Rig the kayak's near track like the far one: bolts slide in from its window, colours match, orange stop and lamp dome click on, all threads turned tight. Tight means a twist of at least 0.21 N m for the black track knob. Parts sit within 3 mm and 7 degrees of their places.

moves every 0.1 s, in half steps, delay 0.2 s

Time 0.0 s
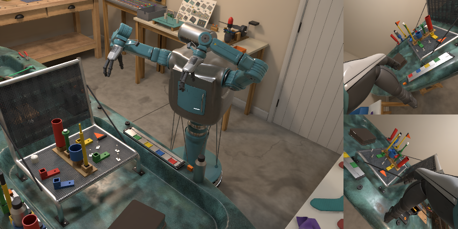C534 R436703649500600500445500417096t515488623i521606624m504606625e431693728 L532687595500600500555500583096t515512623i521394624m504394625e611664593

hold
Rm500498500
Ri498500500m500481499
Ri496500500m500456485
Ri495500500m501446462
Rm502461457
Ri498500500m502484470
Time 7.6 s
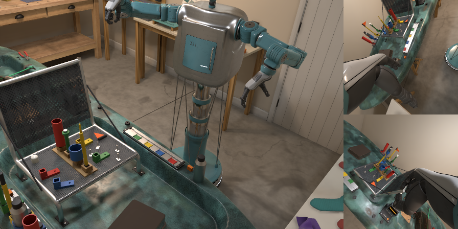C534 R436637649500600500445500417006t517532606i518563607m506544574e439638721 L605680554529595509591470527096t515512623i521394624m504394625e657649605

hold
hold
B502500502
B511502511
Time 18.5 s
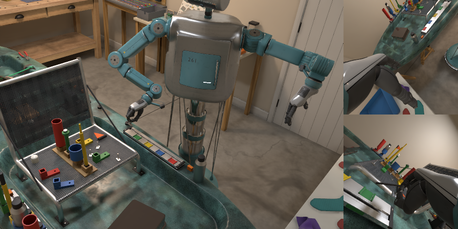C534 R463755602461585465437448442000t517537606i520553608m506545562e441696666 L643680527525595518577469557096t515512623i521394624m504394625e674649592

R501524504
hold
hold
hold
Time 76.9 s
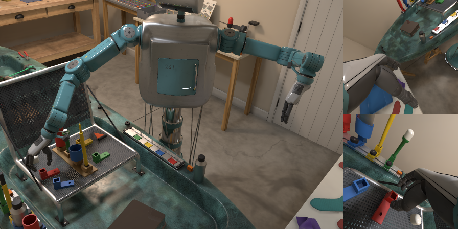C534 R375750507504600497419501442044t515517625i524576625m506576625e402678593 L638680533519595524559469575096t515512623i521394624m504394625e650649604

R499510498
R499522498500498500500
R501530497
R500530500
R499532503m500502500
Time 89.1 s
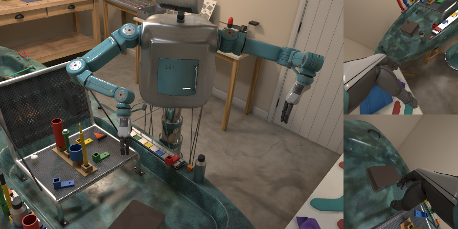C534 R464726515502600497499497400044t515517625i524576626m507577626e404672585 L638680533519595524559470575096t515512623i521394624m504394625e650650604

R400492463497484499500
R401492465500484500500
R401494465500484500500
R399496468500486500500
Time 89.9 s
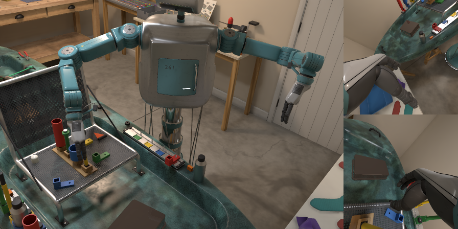C534 R417723499504600497524496403044t515517625i524576626m507577626e395662592 L638680533519595524559470575096t515512623i521394624m504394625e650650604

R414508479501494502500
R438514486501496502500
R461516492
R482512498
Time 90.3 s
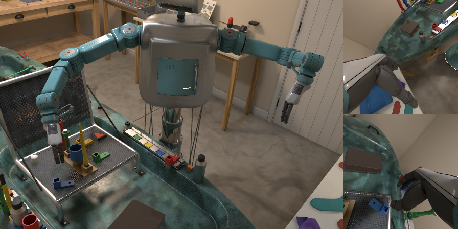C534 R400724494504600497528496404044t515517625i524576626m507577626e398663587 L638680533519595524559469575096t515512623i521394624m504394625e650649604

R494504500
hold
hold
R499506498 L500504500e499510496
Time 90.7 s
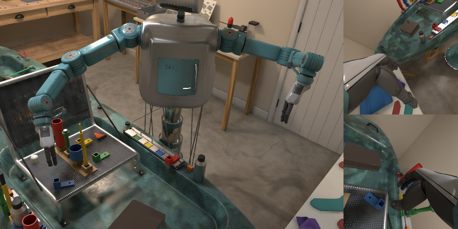C534 R395726493504600497529496404044t515517625i524576626m507577626e401664584 L638680533519595524559469575096t515512623i521394624m504394625e650649604

R499518498e504532499 L500516500e498528494
R500532500e504558501 L499534498e497546492
R500548500e507568502 L499548498e498556494
R499552498e508566497 L499552498e499558496
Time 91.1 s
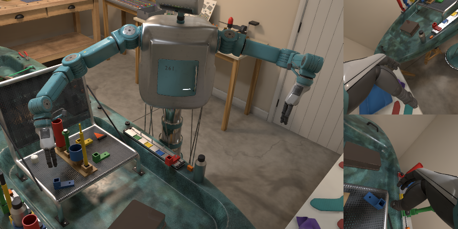C534 R395728493504600497529496404044t515517625i524576626m507577626e401667584 L638682533519595524559470575096t515512623i521394624m504394625e650652604

R500546500e504558499 L500546500e499552496
R498538501e501550502 L500538500e501546496
R500538500e500550500 L501536502e501544496
R500540500e500552500 L500538500e501546496
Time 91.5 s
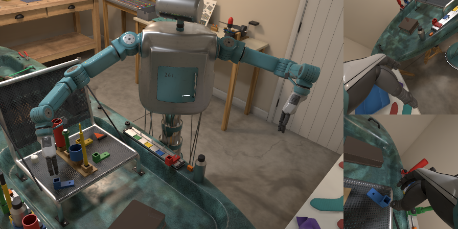C534 R395740493504600497529496404044t515517625i524576626m507577626e402683584 L638694533519595524559470575096t515512623i521394624m504394625e650666603

R502536499e500554500 L500538500e501548496
R500532500e501554502 L500534500e500548494
R500520500e499548503 L501522502e499542492
Re501528502 L501506502e497524492
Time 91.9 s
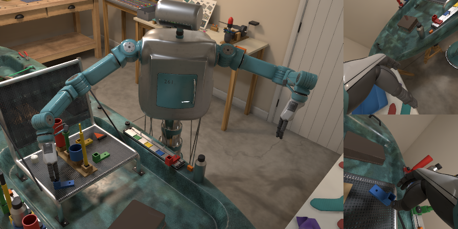C534 R395748493503600497529496404044t515517625i524576626m507577626e403695585 L638702533519595524559470575096t515512623i521394624m504394625e650677602

hold
hold
R501502502
hold
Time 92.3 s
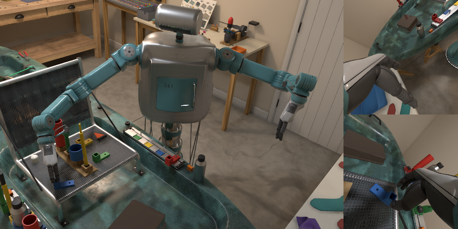C534 R395748493503600497529496404044t515517625i524576626m507577626e403699585 L638702533519595524559470575096t515512623i521394624m504394625e650680601

hold
R500504500
R501504502499498498500
hold
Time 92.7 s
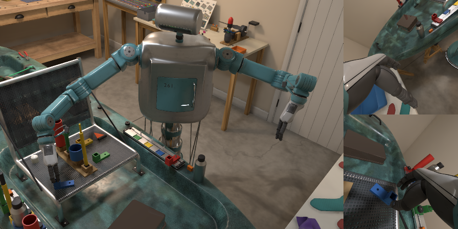C534 R395749493503600497529496404044t515517625i524576626m507577626e403699585 L638703533519595524559469575096t515512623i521394624m504394625e650680601

R498502501500500500500
hold
R500500500
hold
hold
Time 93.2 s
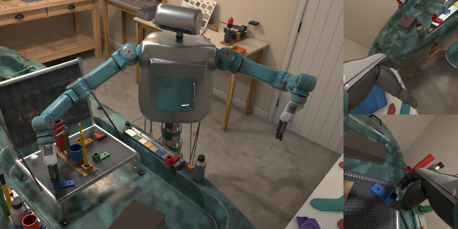C534 R395749493504600497530495405044t515517625i524576626m507577626e403699585 L638703533519595524559469575096t515512623i521394624m504394625e650680601

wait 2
R500512500
R501522497500502500500
R503528497
R501530497
R500528500
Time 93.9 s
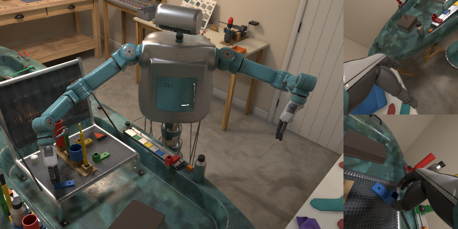C534 R395752493504600496529495404044t515517625i524576626m507577626e404700584 L638703533519595524559469575096t515512623i521394624m504394625e650680601

R502520499
R502512499
hold
hold
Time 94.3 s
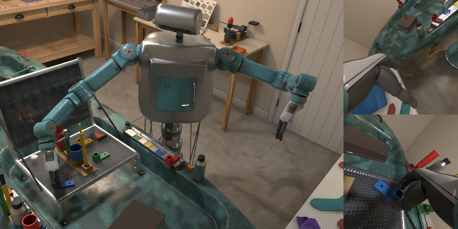C534 R395757493504600497529495404044t515517625i524576626m507577626e406702584 L638703533519595524559469575096t515512623i521394624m504394625e650680601

Rt500504500i500495500m499496500
Rt500506500i500493500m499494500
Ri500493500m500494500
Rt500505499i500492499m500494499
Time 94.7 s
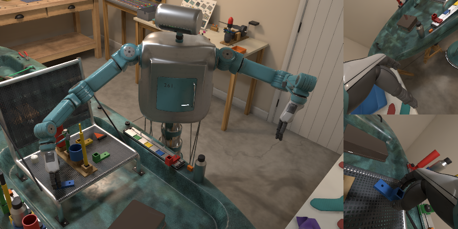C534 R395757493504600497529496404040t515519625i524574626m506575626e406702584 L638703533519595524559469575096t515512623i521394624m504394625e650680601

Rt500505500i500492500m500494500
Rt500504500i500493500m500495500
Rt500499500i500499500m500495500
Rm500494500
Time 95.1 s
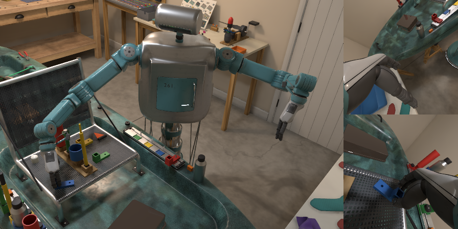C534 R395757493504600497529495404025t515525625i524564626m506566626e406702584 L638703533519595524559469575096t515512623i521394624m504394625e650680601

hold
Rt501508499i499495499m500499499
Rt501515497i499492498m500498498
Rt501518496i499491498m500496497
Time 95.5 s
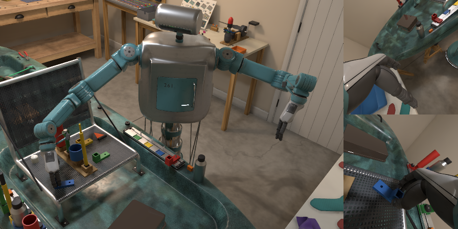C534 R395757493504600497529496404025t515522625i524564626m506562626e406702584 L638703533519595524559469575096t515512623i521394624m504394625e650680601

R500498500m500494497
R500486500i498491497m499493497
R498472501
R498460501500498500500
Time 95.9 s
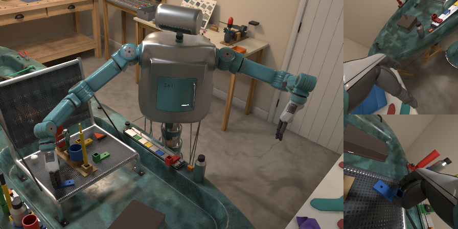C534 R395757493504600497529496404022t515526624i525562626m507564625e406702584 L638703533519595524559469575096t515512623i521394624m504394625e650680601

R501452502500494500500
R510444503500486500500
R524438507501476502500
R543436513501468502500
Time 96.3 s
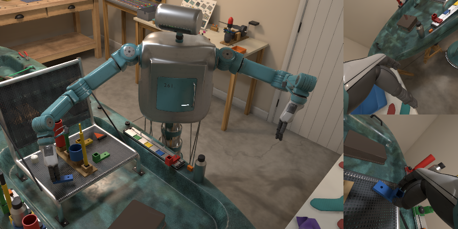C534 R395748493504600497532496405022t514525624i524562626m506563625e403699585 L638703533519595524559469575096t515512623i521394624m504394625e650680601

R561438517503464501500
R576446524503464501500
R585452530501466502500
R589460535501470502500
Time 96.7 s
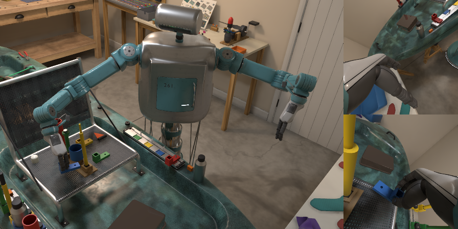C534 R406735496503600498553497415022t514525624i524562626m506563625e401695585 L638703533519595524559469575096t515512623i521394624m504394625e650680601

R592466538502472499500
R593472541502474499500
R592476544502476499500e494498508
R591480548502478499500
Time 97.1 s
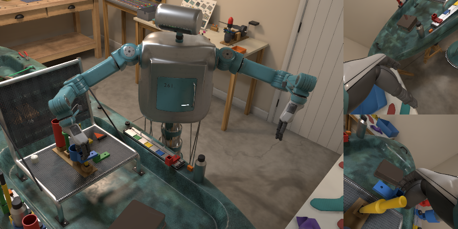C534 R425726504502600499571498429022t514525624i524562626m506563625e399695587 L638703533519595524559469575096t515512623i521394624m504394625e650680601

R590482551500480500500
R589486554500482500500
R588488556502484499500
R585492561502486499500
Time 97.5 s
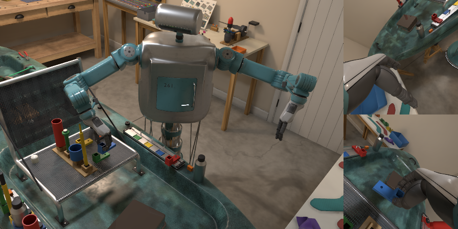C534 R445722514500600499581499442022t514525624i524562626m506563625e399695589 L638703533519595524559469575096t515512623i521394624m504394625e650680601

R582496564500488500500m500494498
R573504563500490500500
R563510558502492499500
R542518542
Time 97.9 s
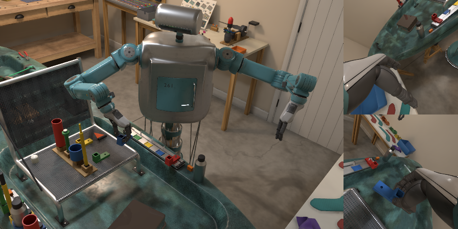C534 R464721529500600499587500451022t514525624i524562626m506563625e399698590 L638703533519595524559469575096t515512623i521394624m504394625e650680601

R522520526
R508514512
hold
R500500500
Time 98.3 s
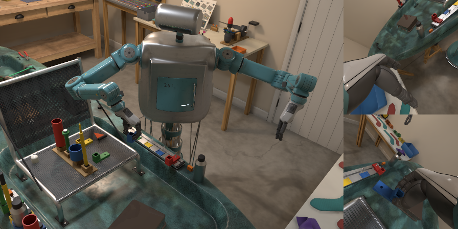C534 R471724536500600500588500452022t514525624i524562626m506563625e400699591 L638703533519595524559469575096t515512623i521394624m504394625e650680601

R500500500
B500501499
B500508494
B499521484
B499535472
